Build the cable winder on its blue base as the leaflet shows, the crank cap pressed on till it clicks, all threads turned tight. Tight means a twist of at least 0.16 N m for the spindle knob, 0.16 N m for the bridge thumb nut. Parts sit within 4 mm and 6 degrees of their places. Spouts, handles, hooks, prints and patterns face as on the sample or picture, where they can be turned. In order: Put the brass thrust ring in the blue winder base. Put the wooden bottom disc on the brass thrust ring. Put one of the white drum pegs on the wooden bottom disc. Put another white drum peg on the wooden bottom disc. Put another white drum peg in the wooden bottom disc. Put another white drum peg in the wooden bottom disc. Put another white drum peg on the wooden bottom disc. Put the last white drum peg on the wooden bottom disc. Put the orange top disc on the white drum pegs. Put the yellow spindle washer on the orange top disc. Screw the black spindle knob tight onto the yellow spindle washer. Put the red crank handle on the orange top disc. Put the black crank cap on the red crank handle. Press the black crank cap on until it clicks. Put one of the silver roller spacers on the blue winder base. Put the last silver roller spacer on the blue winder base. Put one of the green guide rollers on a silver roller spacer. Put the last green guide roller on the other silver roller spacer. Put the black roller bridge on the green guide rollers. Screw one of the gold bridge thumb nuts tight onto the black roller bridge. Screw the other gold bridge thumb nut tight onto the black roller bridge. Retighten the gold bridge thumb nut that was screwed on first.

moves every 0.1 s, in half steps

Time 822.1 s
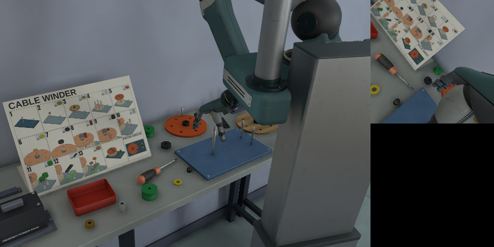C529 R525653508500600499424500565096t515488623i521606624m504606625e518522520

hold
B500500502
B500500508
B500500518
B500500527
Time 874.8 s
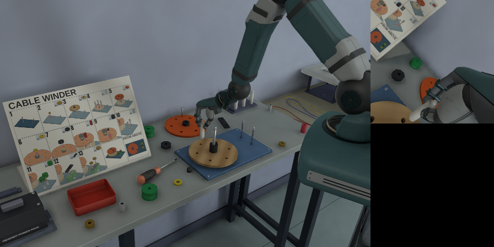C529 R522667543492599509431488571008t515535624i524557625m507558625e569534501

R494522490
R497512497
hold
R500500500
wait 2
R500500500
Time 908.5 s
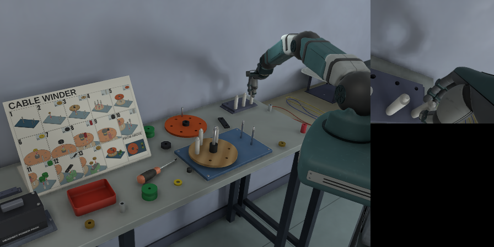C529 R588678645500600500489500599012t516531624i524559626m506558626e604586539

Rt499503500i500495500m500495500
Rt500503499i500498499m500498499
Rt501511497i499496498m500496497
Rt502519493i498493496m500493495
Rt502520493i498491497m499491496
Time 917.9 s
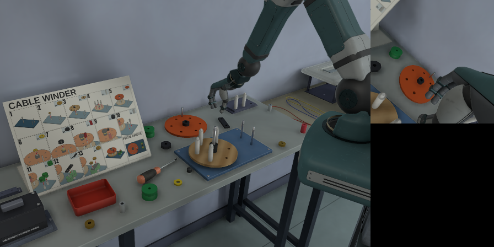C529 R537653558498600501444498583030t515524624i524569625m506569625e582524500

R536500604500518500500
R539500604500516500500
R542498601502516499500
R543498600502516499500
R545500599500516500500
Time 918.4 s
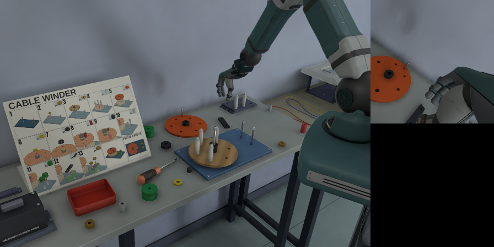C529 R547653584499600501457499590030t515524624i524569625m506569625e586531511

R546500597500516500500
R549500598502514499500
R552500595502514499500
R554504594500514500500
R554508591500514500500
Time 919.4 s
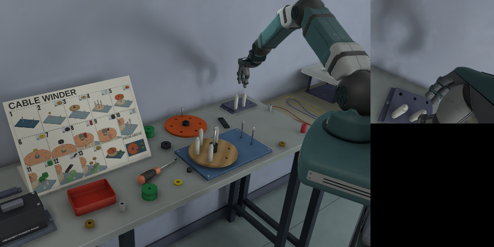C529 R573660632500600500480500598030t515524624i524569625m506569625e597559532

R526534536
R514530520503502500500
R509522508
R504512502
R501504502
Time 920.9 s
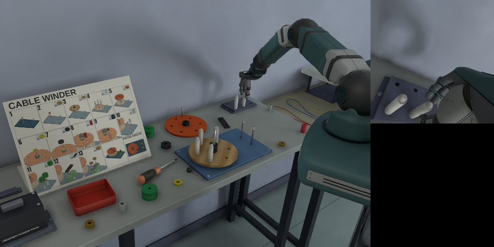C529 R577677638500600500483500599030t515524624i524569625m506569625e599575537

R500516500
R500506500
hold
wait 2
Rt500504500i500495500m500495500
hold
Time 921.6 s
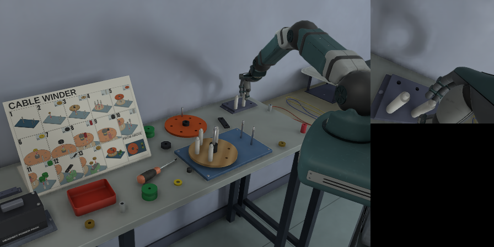C529 R577678638500600500483500599028t515525624i524568625m506568625e599577538

Ri500495500m500495500
Rt500503500i500495500m500495500
Rt500503500i500495500m500495500
Rt500503500i500494500m500495500
Rt500503500i500494500m500495500
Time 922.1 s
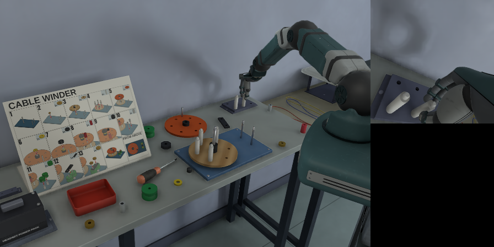C529 R577678638500600500483500599014t515530624i524560626m506560625e599577538

Rt500504500i500494500m500495500
Rt500499500i500494500m500495500
Rt500504499i499497499m500498499
Rt501512496i499495497m500496497
Rt502521493i498493496m499494496
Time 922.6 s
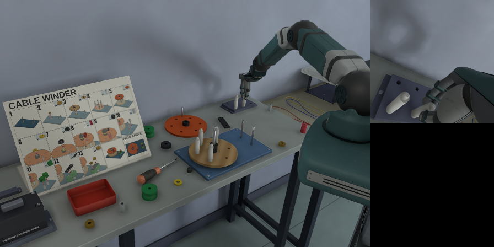C529 R577678638500600500483500599010t515531624i524555626m506556625e599577538

Rt502522493i498491496m499492496
Ri498490496m499491496
Rt502518494
Ri497489496
hold
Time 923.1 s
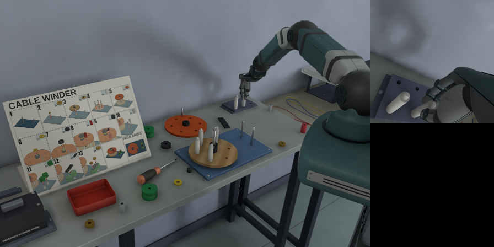C529 R577678638500600500483500599007t515534624i525556625m505555625e599577538

R499490498
R499472498
R498452494
R497434487
R491424468499498498500
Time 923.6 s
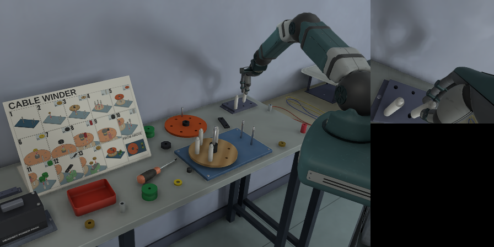C529 R577669636500600501483499598007t515534624i524556626m505555625e599568536

R485422445499496498500
R478432424500494500500
R473450410500492500500
R471472401500492500500
R471488396499492498500
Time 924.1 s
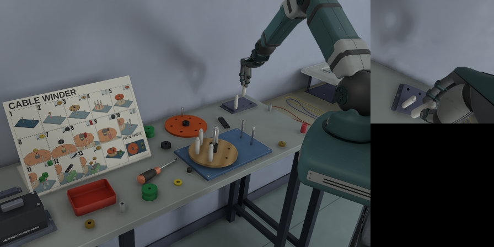C529 R571654617500600502477498597007t515534624i524556626m505555625e597543524

R470498394497490500500
R469500395499490498500
R467502394500488500500
R467502394500488500500
R467500394498488501500
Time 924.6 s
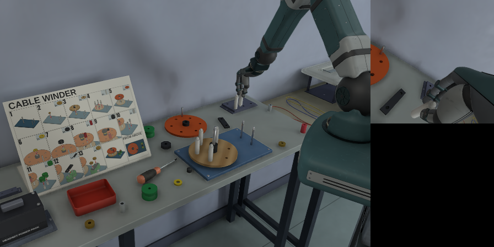C529 R564654588500600502467498594007t515534624i524556626m505555625e594530512

R467500394497488500500
R467500394499486498500
R469500395500484500500
R467502394500484500500i497488495
R467504394498482501500
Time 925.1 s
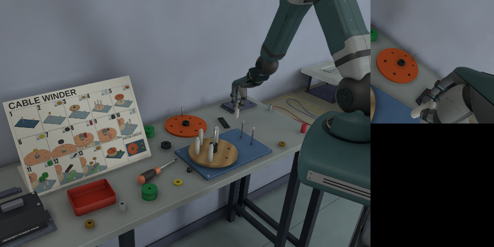C529 R556653560499600502455498589007t515534624i524556626m505555625e590522501

R467510394500482500500
R469514395500480500500
R467522397500478500500
R467532399498478501500
R470540410497480500500
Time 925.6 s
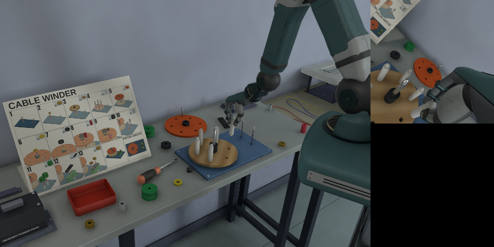C529 R548658533499600503439497579007t515534624i523556626m505555625e583521495

R476544426498482501500
R483542446500488500500
R488538468498492501500
R494528484
R496518493
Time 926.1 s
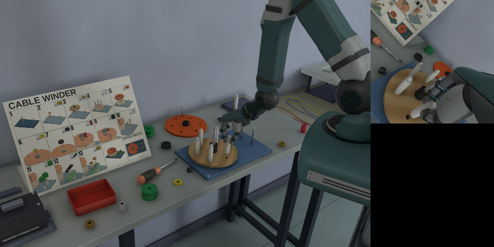C529 R545669521498600502431498572007t515534624i523556626m505555625e572529498

hold
hold
R500500500
hold
Rt501518493m501492496
R500502500500498500500
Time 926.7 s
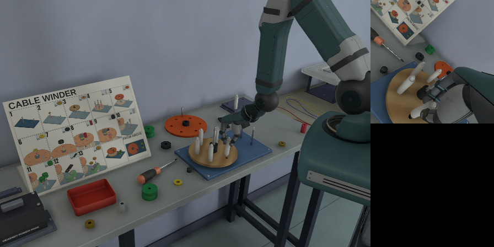C529 R544670521498600502431498572007t515534624i523556626m506555625e571530498

R500504500500498497500
R500508503500498497500
R500508503500498497500t500515495i498489496m499494497
R500508503t500512497i498491497m499495498
R500508500500498497500
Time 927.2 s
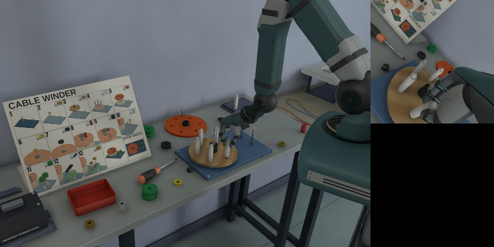C529 R544671521500600502430499571007t515533624i524556626m506556625e570531499

R500510500
R499512498500496497500t501513496m500495497
R497508500
hold
R500502500t501515495i498489496m500493497
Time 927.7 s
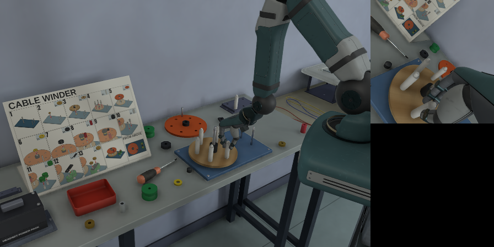C529 R544673521502600502428500569008t514533624i523556626m506556625e569533500

Rt502516495
Rt502517494i498489495
R500504500t502519493i498488495m499492496
R500508500
R500512500
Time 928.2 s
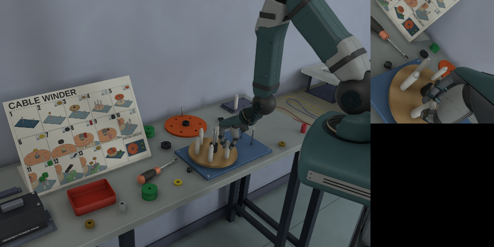C529 R544674521502600502428500569006t514534624i525555625m506556625e569533500

R498514501m500491496
R500512500
R500508500
hold
hold
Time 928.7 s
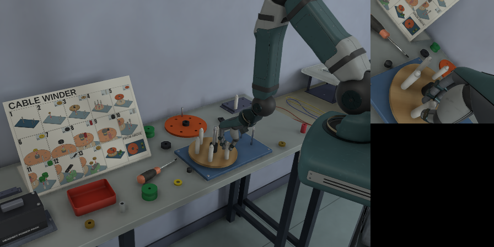C529 R544675521502600502428500569006t514534624i525555625m506556625e568534501

R500500500t502509497i498494498m500496498
R500494500t500501500i500500501m500499500
Rt500498500i500502500m500502500
Rt500496500i500504500m500504500
Rt500490500i501513500m500512500
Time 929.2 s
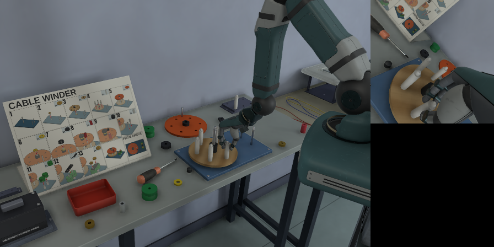C529 R544674521502600502428500570014t514530624i525559626m506559625e569534501

Ri501515499m500513499
R500498500t501496500i499509499m500508500
Ri498502499m500502500
R500496500i498499500
R500482500
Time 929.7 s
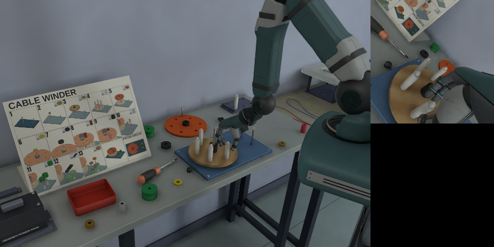C529 R544674521502600502428500570030t515524624i524569625m506569625e569533500

R501462502
R505444515500504500500
R509436535500510500500
R513444565500516500500
R518460592500520500500
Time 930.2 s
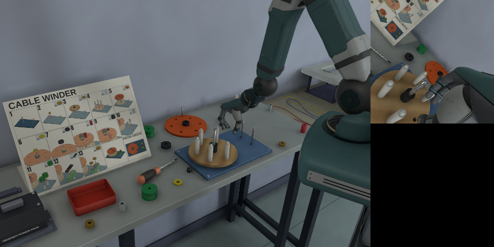C529 R546660531502600502434500575029t515524624i524569625m506569625e580522494

R521480608500524500500
R524494614500524500500
R525500615500522500500
R526500614500520500500
R526500614500518500500
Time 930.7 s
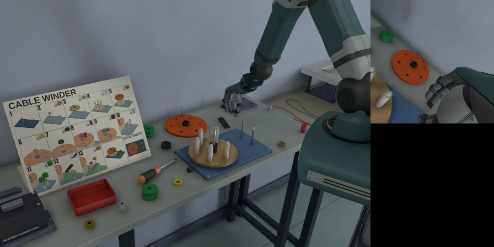C529 R552658560501600500451501587029t515525624i524569625m506569625e586525503

R528500613500516500500
R528500613501516502500
R526500614501516502500
R525500613501514502500
R525500613503512500500
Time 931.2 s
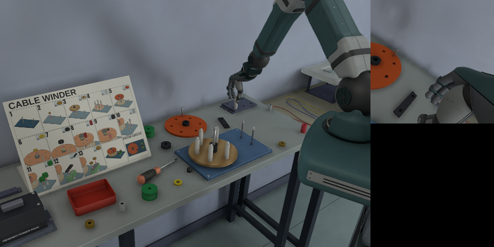C529 R558658591501600500464501593029t515525624i524569625m506569625e590534514

R527500611503512500500
R527504611501512502500
R524510611501510502500
R523516607501510502500
R521520595501508502500
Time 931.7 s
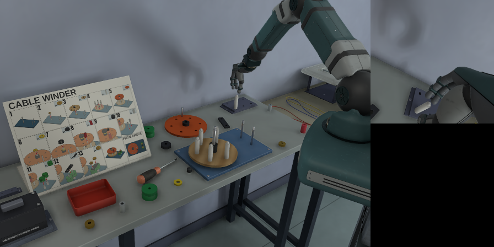C529 R564660620500600499474501596029t515525624i524569625m506569625e593549527

R517524578503506500500
R511528553
R506526532502502499500
R505518515
R502510506
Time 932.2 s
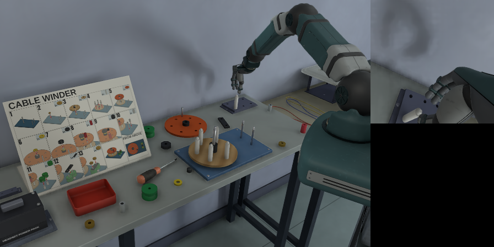C529 R566666630500600500476500597029t515525624i524569625m506569625e594563533

R501504502
R500502500
hold
hold
R502510499
R502520499500502500500
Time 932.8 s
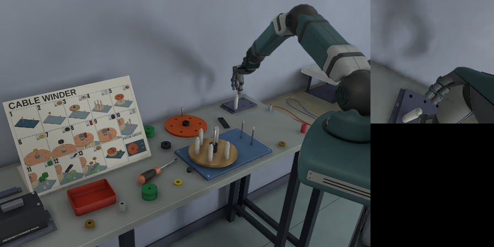C529 R566667630500600500476500597029t515525624i524569625m506569625e594564533

R502528499
R500532500
R500536500500500500500
R500534500
R500524500
